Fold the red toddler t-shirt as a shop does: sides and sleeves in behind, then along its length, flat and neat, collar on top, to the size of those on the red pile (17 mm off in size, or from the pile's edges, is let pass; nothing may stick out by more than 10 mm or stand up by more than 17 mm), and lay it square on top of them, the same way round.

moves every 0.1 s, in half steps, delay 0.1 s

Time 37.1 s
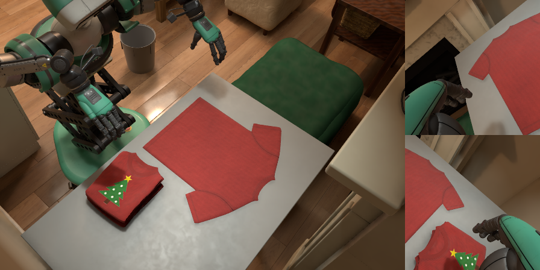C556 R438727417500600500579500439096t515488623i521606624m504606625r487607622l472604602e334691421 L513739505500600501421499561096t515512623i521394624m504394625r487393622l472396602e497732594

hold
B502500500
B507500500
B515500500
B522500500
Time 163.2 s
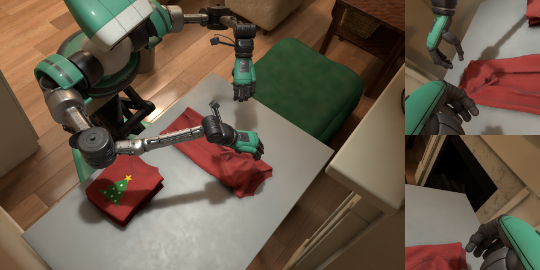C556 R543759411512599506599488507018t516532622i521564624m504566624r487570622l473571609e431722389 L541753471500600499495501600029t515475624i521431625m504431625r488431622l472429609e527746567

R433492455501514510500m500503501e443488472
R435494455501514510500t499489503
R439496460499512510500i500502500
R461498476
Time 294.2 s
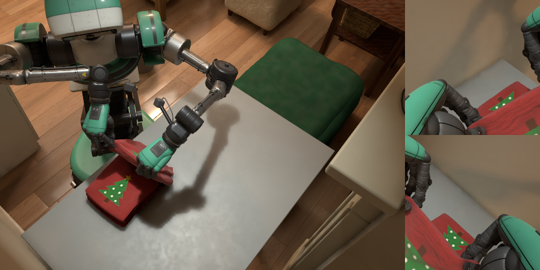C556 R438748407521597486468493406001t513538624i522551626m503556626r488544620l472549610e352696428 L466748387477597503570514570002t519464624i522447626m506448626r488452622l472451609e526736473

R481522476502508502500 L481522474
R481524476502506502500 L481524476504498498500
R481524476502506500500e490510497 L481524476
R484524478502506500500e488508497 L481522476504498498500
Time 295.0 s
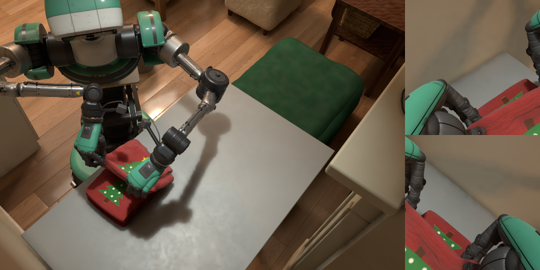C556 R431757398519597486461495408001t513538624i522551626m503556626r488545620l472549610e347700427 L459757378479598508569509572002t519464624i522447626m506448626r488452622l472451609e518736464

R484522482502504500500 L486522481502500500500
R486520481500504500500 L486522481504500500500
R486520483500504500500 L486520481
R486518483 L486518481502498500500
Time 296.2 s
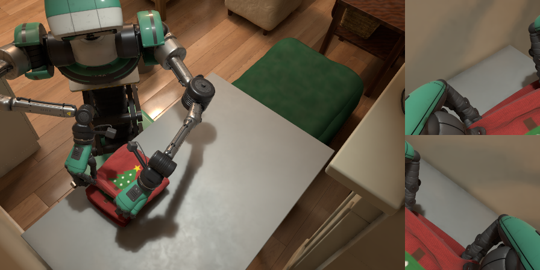C556 R423769387521597488455498411001t513538624i522551626m503556626r488545620l472549610e341707425 L451768367481598512568504573002t519464624i522447626m506448626r488452622l472451609e506738455

L498502496
hold
hold
L500500500502500500500
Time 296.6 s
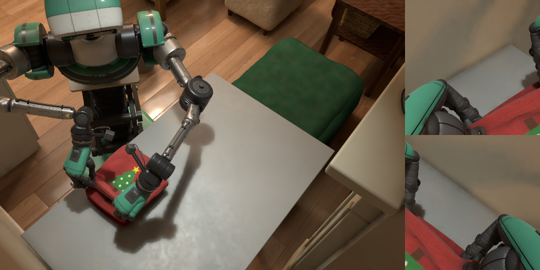C556 R423769387521597488455498411001t513538624i522551626m503556626r488545620l472549610e341708425 L451768367481598512568504573002t519464624i522447626m506448626r488452622l472451609e505738455

hold
hold
L500498502
hold
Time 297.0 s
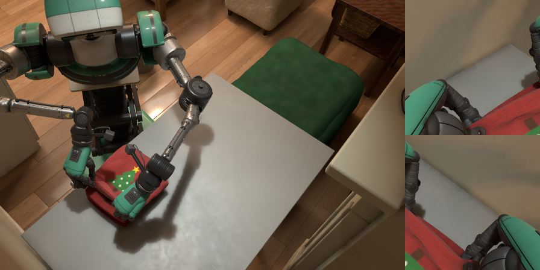C556 R423769387521597488455498411001t513538624i522551626m503556626r488545620l472549610e341708425 L451768367482597513568503573002t519464624i522447626m506448626r488452622l472451609e505738454

hold
R498498496 L498500496
R497500492 L495502494502500500500
R495500490502500498500 L493504493
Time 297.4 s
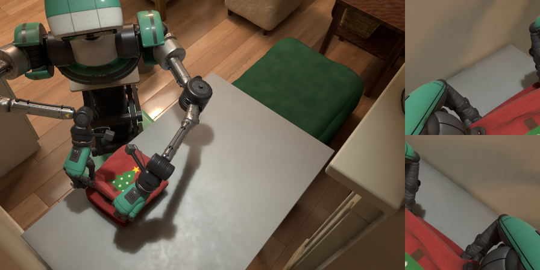C556 R423769386521597488455498411001t513538624i522551626m503556626r488545620l472549610e341708425 L451769366482597513568503573002t519464624i522447626m506448626r488452622l472451609e504738454

R493502493 L493504493502500500500
R493502491 L493502491502500498500
R493504491 L493502491
R493504491502500500500 L491504491502500498500
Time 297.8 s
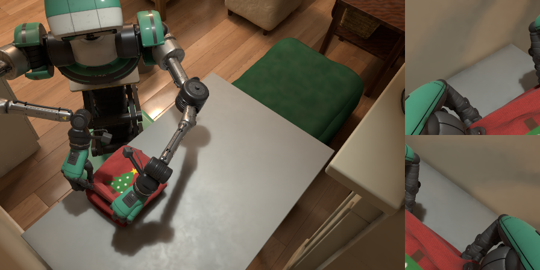C556 R422769384521597488455499411001t513538624i522551626m503556626r488545620l472549610e339709425 L449769364482597514568501573002t519464624i522447626m506448626r488452622l472451609e501738452

R491504491 L493504491
R493502491502500498500 L493502491502500500500
R493502491e492498503 L493502491
R495502492e494496503 L493502493502500498500
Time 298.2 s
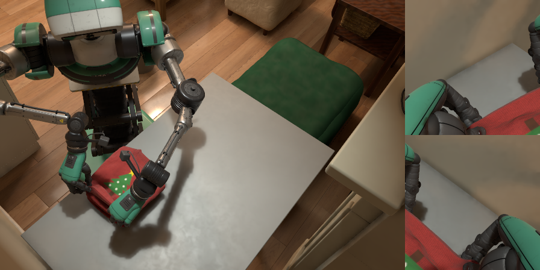C556 R420770382522597490455501411001t513538624i522551626m503556626r488545620l472549610e338709425 L448770363483597516568500573002t519464624i522447626m506448626r488452622l472451609e497737450

R495502494502500500500 L495502494
L498502496
hold
R500500500
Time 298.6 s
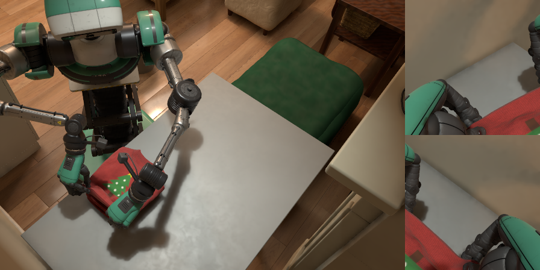C556 R420771382523597491455502411001t513538624i522551626m503556626r488545620l472549610e337709426 L447771362484597516568499573002t519464624i522447626m506448626r488452622l472451609e495736449

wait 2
R498500498498500500500t507535482 L500500498498502502500t501463482
R496500496496500500500t505526489i497486494m501494497r500505501l499505500 L498500496t500473488i498515493m498505496r499496500l499495500
R493500495496500500500t503505497i499504499m501504498r500511501l499511501 L498500496498500502500t497493497i499499498m498494499r500491500l499488501
R495500494496500502500t502490500i500513499m500510499r499520502l500518500 L496498496t496508500i500488500m498489500r499479501l500482500
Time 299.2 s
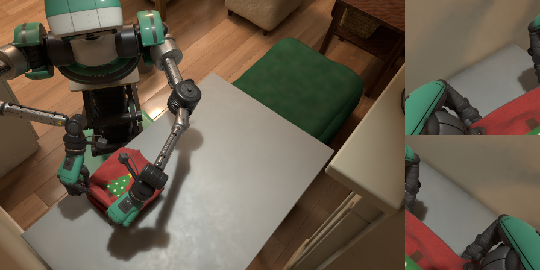C556 R419771381523597489455500411002t513539624i519554626m504557625r488549621l471554610e337709426 L447771361483597515569501573003t518463624i521445626m505445625r487448622l472446610e495737449

R495500494t503487501i502514500m500511500r500517501l501513500 L498498496496500502500t497511500i500485500m499487500r500485500
R498498496498500502500t501485502i501514499m500508501r500512500l501507499 L498498496t497513501i500488499m500488500r500490499l501494499
R498498496t500493501i500506500m500503501r500505500l501505499 L500500496t499506500i500495499m500494500l501495500
R498498496496500502500t500499500i500501500 L496498496498500502500t500501500i500501499m500499500
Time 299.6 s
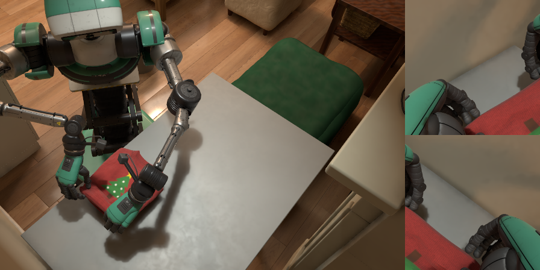C556 R418771380521597488455498411028t515526625i521568625m504568625r488567621l472567610e337709426 L447771360482597514569503573028t515474624i521431626m504432625r487433622l472434609e495737449

R496500496i500498500m500499500 L496498496496500502500i500502500l500497500
L498498496
R498498498498500500500 L500500498
hold
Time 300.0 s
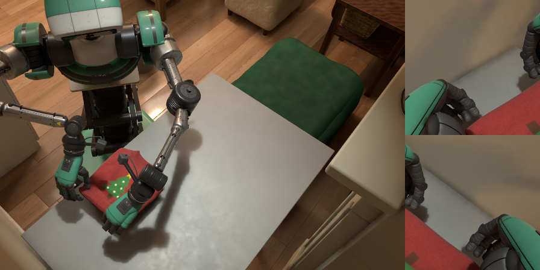C556 R418771379520597486455497411026t515526624i521567625m504567626r487568622l473570609e337709426 L446770359481597512569505573026t515474624i521433625m504432625r487432622l472430609e494737449

hold
R500500500
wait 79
R500498502 L498496500
R500486500500498502500 L498486500496500502500
R500474500498496502500 L498474498494500503500
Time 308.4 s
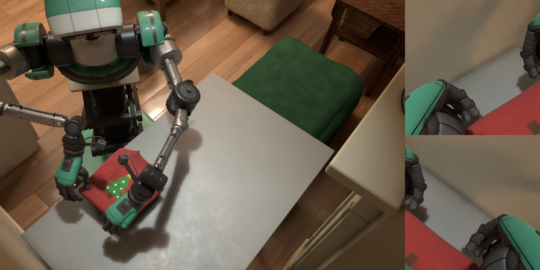C556 R418770379520597486456496410026t515526624i521567625m504567626r487568622l473570609e337709426 L446770359480597511569505573026t515474624i521433625m504432625r487432622l472430609e495737449

R500468500498494502500 L500468498494502503500
R498468502498494502500 L500466500496502502500
R498464504498494502500e493484509 L502466504498502502500
R503464510498494500500e495480511 L507464507498502500500e512482503
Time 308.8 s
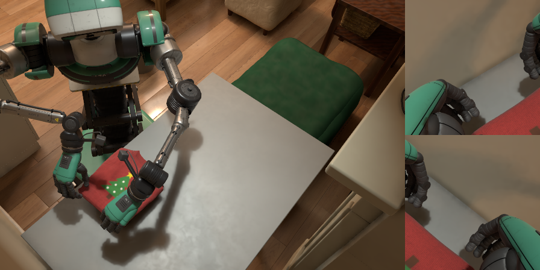C556 R417764379519597485459494409026t515526624i521567625m504567626r487568622l473570609e336707427 L446764359479597509569509572026t515474624i521433625m504432625r487432622l472430609e496735449

R508462517496492498500 L512462515e519480508
R513460523498492498500 L518458520
R515460529498492496500 L521460526500502502500
R517468530498492496500 L521468528
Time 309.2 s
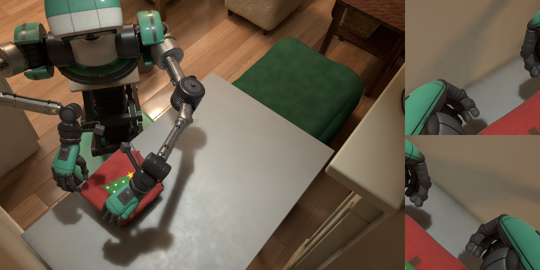C556 R419756382521597485464493407026t515526624i521567625m504567626r487568622l473570609e335703429 L448756362479597508570509571026t515474624i521433625m504432625r487432622l472430609e500732452

R517472530498492498500 L523472528
R517476530500494498500 L523474528
R520478534500494498500 L523478530
R522482534500496498500 L524480532
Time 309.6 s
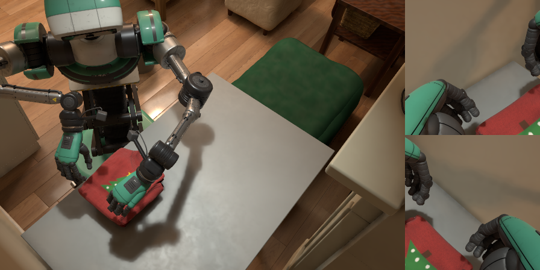C556 R423751389523596484468492406026t515526624i521567625m504567626r487568622l473570609e335701430 L453751368478597508570510571026t515474624i521433625m504432625r487432622l472430609e507732455

R522484534500496498500 L524484532502500498500
R520486532500496498500 L524486532
R519488530 L523490530
R519492530502496500500 L523492528
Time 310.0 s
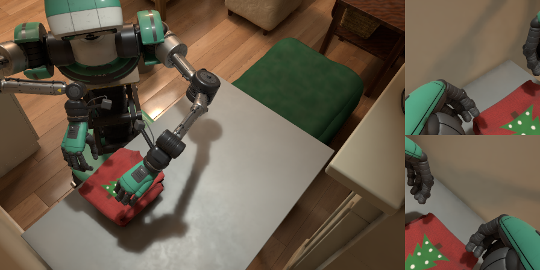C556 R427748395525596485471492405026t515526624i521567625m504567626r487568622l473570609e338699430 L458748374479597509570509571026t515474624i521433625m504432625r487432622l472430609e513732460

R519496530 L521494528
R519496526 L519496526
R512498517 L512498517
L505498508502500500500
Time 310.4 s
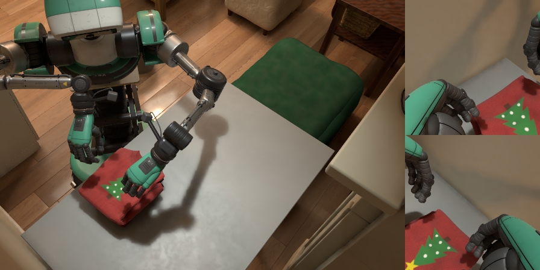C556 R431747401525596486472493404026t515526624i521567625m504567626r487568622l473570609e341698430 L462747379479597509570508571026t515474624i521433625m504432625r487432622l472430609e518733463

hold
R498500500
R500498502t500502500i500498500m500499500r500499500l500498500 Lt500498500i500502500m500502500r500502500l500502500
R507498513498500500500t500505499m500498499e510490503 L509500509498500500500t500495499m500501500e513496511
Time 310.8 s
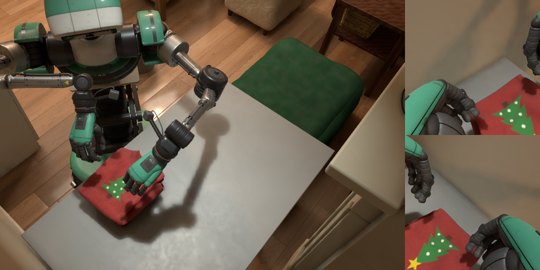C556 R431747401525596486472493404026t515526624i521567625m504567626r487568622l473570609e341698430 L462747380479597510570508571026t515474624i521433625m504432625r487432622l472430609e517733463

R514500523496502502500t500501500m500499500e523482504 L516500520496502498500t500499500i500501500m500501500
R521504528496502504500 L523502528496500500500t500495499i500503499m500502499
R523504530496504504500 L523504530494500503500t500501500i500500501m500501500
R524508532496504504500 L523510530494500503500i500499500
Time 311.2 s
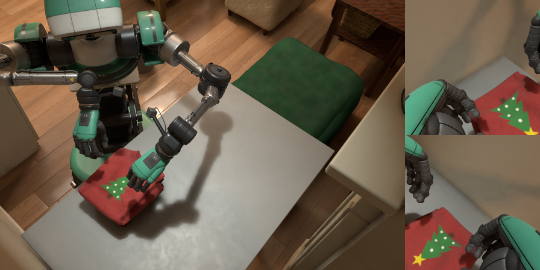C556 R435747406523596483471490405023t515528624i521565625m504566625r487567622l472568609e347695430 L466747384479597507570510570019t515470624i521436625m504435625r487434622l472432609e523734469

R524512532497506506500 L523512530494500503500
R524516532495506507500 L523514530494498503500t500501501
R524518532495506507500 L525518529494498503500
R521520530494506505500 L525520529496500502500
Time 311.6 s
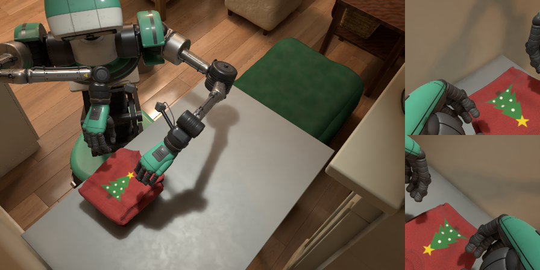C556 R439750412519596480468486406023t515528624i521565625m504566626r487567622l472568609e357693429 L470750389477597503570514570023t515472624i521434625m504434625r487434622l472432609e529737477

R521522528494506505500 L523522528496500504500
R519524526494506505500 L519524524496498504500
R516528522495506507500 L516528522494498503500
R514530521496506504500e547502505 L516530518494500503500
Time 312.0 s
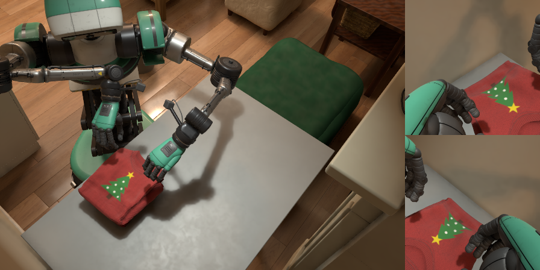C556 R443755417515596475464482408023t515528624i521565625m504566626r487567622l472568609e367693430 L474755395475597500569518571023t515472625i521434625m504434625r487434622l472432609e533740485

R512532519496506504500 L514534517496500502500
R510532515496506502500 L512534515498500502500
R509534513496506502500 L509532513498498502500
R507532511496506502500 L509532509498498502500
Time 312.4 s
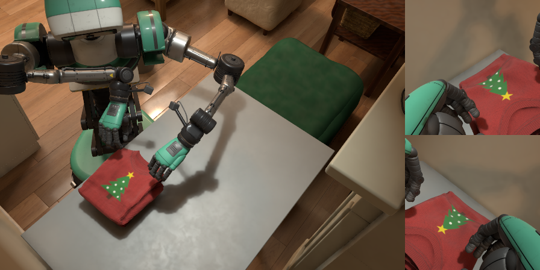C556 R445761421511595472461478411023t515528624i521565625m504566626r487567622l472568609e376695430 L477762398473596497568521570022t515472625i521434625m504434625r487434622l472432609e535743491

R507528509496504502500 L507530507498500502500
R505518506 L505518506498500502500
hold
L498500500
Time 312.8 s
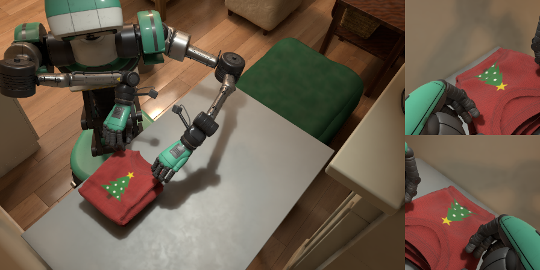C556 R447767422509595470459476412023t515528624i521565625m504566626r487567622l472568609e380697430 L478767399472596496567523570022t515472625i521434625m504434625r487434622l472432609e536744494

hold
hold
hold
R500502500 L500502502
R498506500500502502500 L500506502
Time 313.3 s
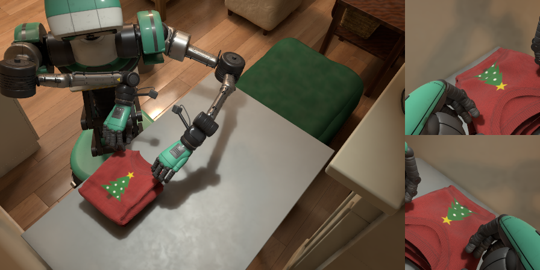C556 R446767422509595470459476412023t515528624i521565625m504566626r487567622l472568609e380697430 L478767399472596496567523570022t515472625i521434625m504434625r487434622l472432609e536744494

R500510500 L500510502
R500512500 L500510502
R500512500 L500512502e502496504
R500512500 L500512500
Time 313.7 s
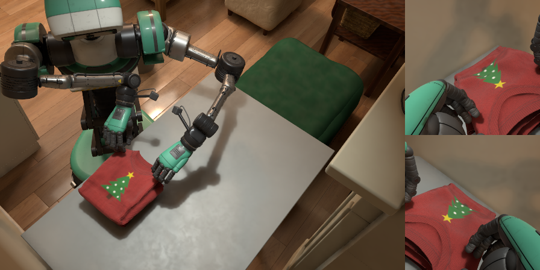C556 R446769422508595470458476412023t515528624i521565625m504566626r487567622l472568609e381698430 L478769399471596496567523570022t515472625i521434625m504434625r487434622l472432609e536744495

R500510500 L500510500
R500510500 L500510500
R500512502 L500512500
R500512502e508500503 L502512500
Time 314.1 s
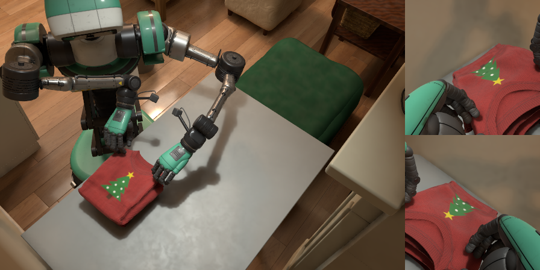C556 R446771422508595470458476412023t515528624i521565625m504566626r487567622l472568609e382699429 L478772399472596496567523570022t515472625i521434625m504434625r487434622l472432609e536745495

R500512500 L500512500
R500510500 L500510502
R500512500 L500512502
hold
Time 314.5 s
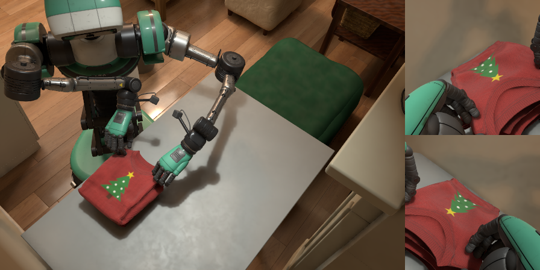C556 R447773422508595470458476412023t515528624i521565625m504566625r487567622l472568609e383699430 L478774399471596496567523570022t515472625i521434625m504434625r487434622l472432609e536745495

R500498500 L500498500
Rm500499500
Rm500499500
hold
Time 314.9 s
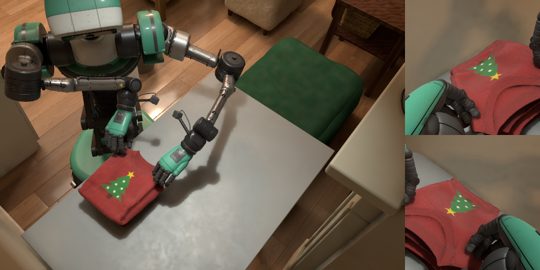C556 R447773422508595470458475412023t515528624i521565625m504566625r487567622l472568609e382699430 L478774399471596496567523570023t515472625i521434625m504434625r487434622l472432609e536745495

hold
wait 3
R498506500t500504500i500497500m500496500r500496500l500496500 L498502498500498500500t500495500i500503500m500504500r500504500l500504500
R498508500t500505500i500495500m500495500r500495500l500495500 L498504496t500494500i500504500m500505500r500505500l500505500
R498508498500502498500r500495500l500495500 L496504496t500494500i500504500m500505500r500505500l500505500
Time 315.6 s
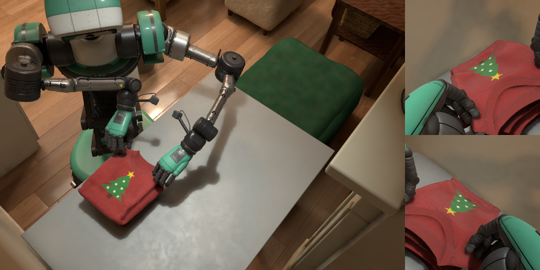C556 R446774422508595469458475412018t515530624i521563625m504564625r487563622l472565609e382700430 L478774399471596495567523571016t515468625i521436625m504437625r487437622l472435609e536745495

Rt500504500i500495500m500501500r500495500l500495500 L498502496t500495500i500504500m500505500r500505500l500506500
R498508498500500500500t500504500i500495500r500495500l500495500 L498500496t500495500i500504500m500505500r500505500l500506500
R498508496t500504500i500495500r500495500l500495500 L498500496t500495500i500504500m500505500r500505500l500506500
Rt500505500i500495500m500502501r500495500l500495500 L498502496t500494499i500504500m500506499r500505500l501506500
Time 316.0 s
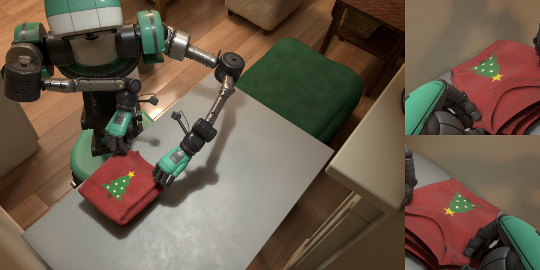C556 R446774421508595469458475413012t515534625i521557626m504564624r487558622l472559609e382700429 L478774398472596495567523571006t515463625i521441625m504442626r487443622l472442609e536745494

R495506494t499500500i500494500r500494500l500495500 L498502496t500494499i500505500m500506499r500505500l501506500
Ri500494499r500494500l500495500 Lt500494500i500505500m500506500r500505500l500506500
Ri500493499r500494499l501495500 Lt500499500i500505500m500505500r500506500l500505500
Ri500494499r500494499l501495500 Li500507499m500506499r500505500
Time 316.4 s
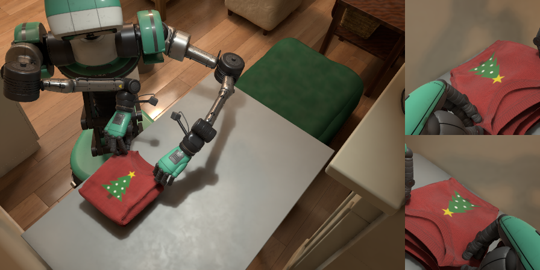C556 R446774421508595469458475413009t515533625i521552626m504563624r487552622l472553609e382700429 L477774398472596495567523571000t515461626i521444626m504447626r487450622l472450610e536745494

Rt500503499r500497500l500497500 Li500508499m500506499
Rt501517495i499493497m500499500r500503500l500504500 Li500507498
Rt502522492i498492496m500497500 Lt500489497i499505498m501503499
Rl500504500 Lt502474490i498512495m501506496
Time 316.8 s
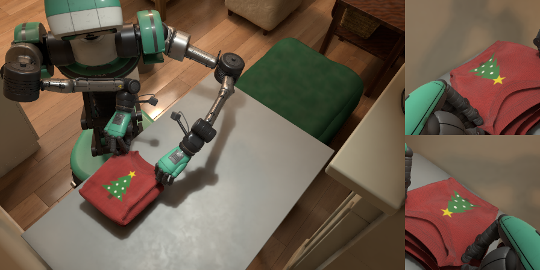C556 R446774421508595469458475413005t515536624i521550625m504564624r487551622l472554609e382700429 L477774398472596495567524571000t515464626i522448626m503451626r487453622l472451610e536745494

Rt502521493i499490496 Lt504462482i498518491m501509494
Rt503521492i500489495 Lt505459479i498522490m501511494
Rt503521491i499487494m500496499
Rt504520491i498485494m500495499r500499500l500499500
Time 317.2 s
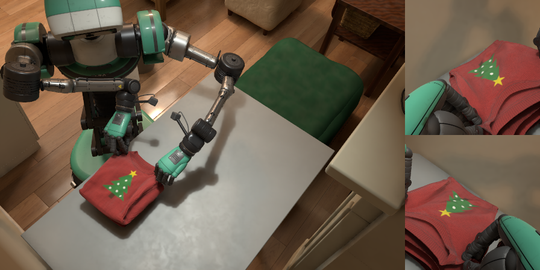C556 R446774421508595469458475413001t514541623i522552626m504563624r487552621l472555609e382700429 L477774398472596495567523571000t515460625i521446626m502451625r487453622l472451610e536746494

Rt504521491 Li498524489
Ri498484493
Rt505520491i496485493m500495499
Rt505518491i498488494m500494498r500499500l500499500
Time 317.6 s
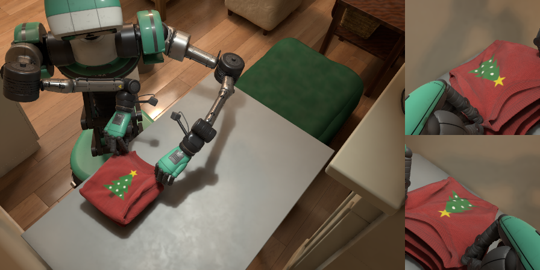C556 R446774421508595469458475413000t511548621i519545624m504562624r487552621l472554609e382700429 L477774398471596495567523571000t517459625i522446627m502452625r487453622l472451610e536746494

Rt507518491i500488494m500493498 Lt503462479
Rt508519491i500487494 Lm503510495
R500504500t508520490 L500500500
R500502500t508520489i499487493m500492498
Rt508521489i499486493 L500498500t503461479
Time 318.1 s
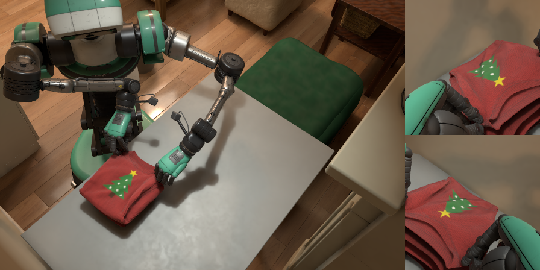C556 R446774421508595469458475413000t510549620i520544623m504563624r487551622l472553609e382700429 L477774398471596495567523571000t517459625i522446627m502452625r487453622l472451610e536745494

R500500500t508522488 L500496500
R500500500t508522488i499486493m501491497
R500500498t509523487i498485492r500499500l500499500 L500498500
R498500498 L500498500
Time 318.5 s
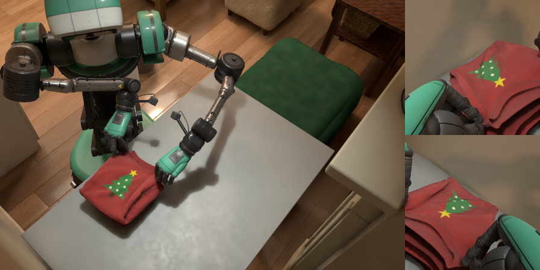C556 R446773421508595469458475413000t511550620i520544623m504562625r487551622l472553609e382700429 L477773398471596495567523571000t517459625i523446627m502452625r487453622l472451610e536745494

R498498500m500490497 L500496500
R500498500t508523487
R500498500m500490496 L500496500
R500494500r500499500l501499500 L500494500
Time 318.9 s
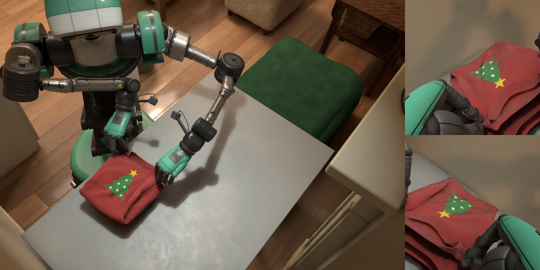C556 R446773421508595469458475413000t511552619i521543623m503562625r487550622l472552609e381699429 L477773398471596495567523571000t517459625i523445627m502452625r487453622l472451610e536745494

R500490500 L500490500
R500482500 L500484500
R500478500 L500476500
R500472500 L498472500
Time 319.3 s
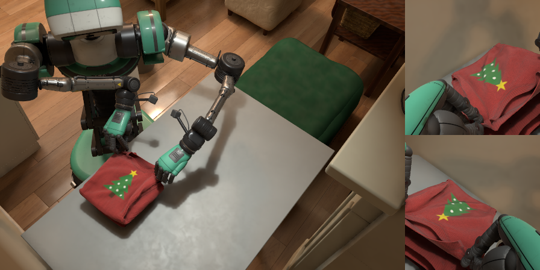C556 R446770421508595469458475413000t511552619i521543623m503562625r487549622l473551609e380698430 L477770398472596495567523571000t517458625i523445627m502452625r487453622l472451610e536744493

R500472500 L498472500
R500480500 L500480500
hold
L500498500500500502500
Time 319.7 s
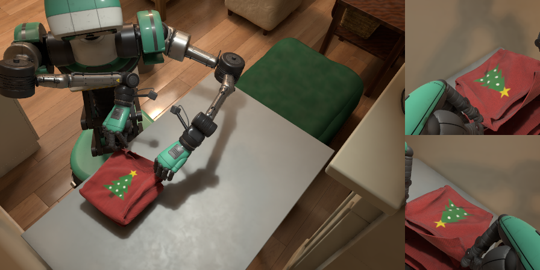C556 R446766421508595469458475413000t511552619i521543623m503562625r487549622l473551609e379697430 L477766398472596495567523571000t517457625i523445627m502452625r487453622l472451610e536743493

L500500500
hold
R498498500 L500498500
R496488496502498500500 L498490496
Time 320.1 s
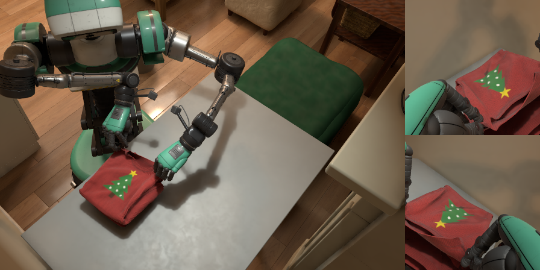C556 R446766420508595469458475413000t511552619i521543623m503562625r487549622l473551609e379697430 L477766398471596495566524571000t517457625i523445627m502452625r487453622l472451610e536744493

R493478491504496498500 L493480493500502498500
R491472487504494498500e468484501 L491474491
R489472487502494498500e466480504 L491474491498500500500
R489472489502494498500e470486503 L493472489
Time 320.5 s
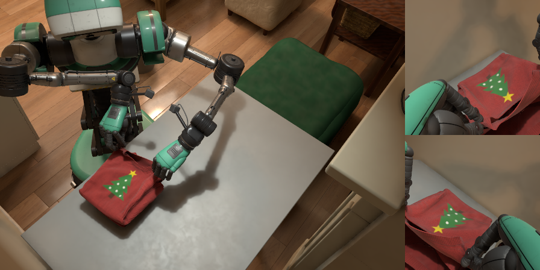C556 R444760418511595472461478411000t511552619i521543623m503562625r487549622l473551609e373694430 L476760396471596495567524570000t517457625i523445627m502452625r487453622l472451610e535743490

R491470489502494498500 L493470489
R491470489502494498500 L491470489
R491470487502494498500 L491468489498500502500
R491468487500494498500 L491466489498498502500
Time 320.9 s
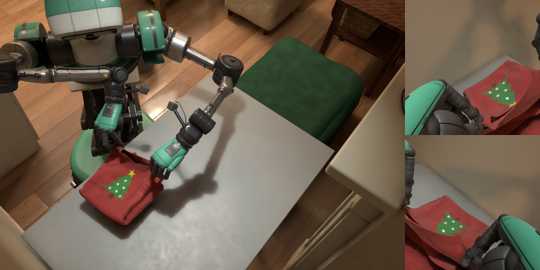C556 R442755416513596473464479409000t511553619i521542623m503560624r487549622l473551609e366692430 L474755393471595494567525570000t517457625i523445627m502452625r487453622l472451610e534741486

R491464487500494498500 L491464489
R489464487500494498500 L491464489496498500500
R489462487498492498500 L491464489496500502500
R488460485498492500500 L491460489496500502500e495484487
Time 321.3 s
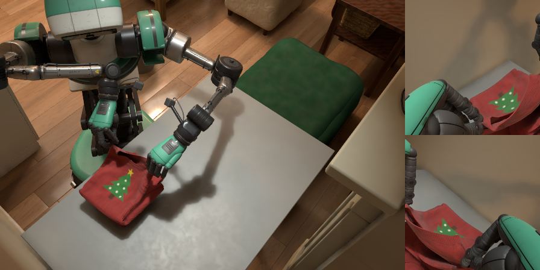C556 R440747413516595473469479407000t511553619i521542623m504559624r487549622l473551609e360691431 L472747391469595492566527570000t517457625i523445627m502452625r487453622l472451610e532739483

R488460485498492500500 L491458487496498502500
R488458483498490500500e465488512 L488456485494498503500
R486456483496490500500 L488458485494498505500
R486454483496490500500 L489456487494498505500
